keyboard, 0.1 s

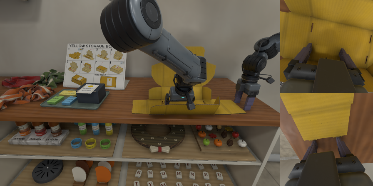R 513 371 673, 1 100 0, -4 0 100, 66. L 178 363 643, 0 88 47, 100 0 0, 94. Base. Camera 383, 0 41 91, 100 1 0

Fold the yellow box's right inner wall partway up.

-
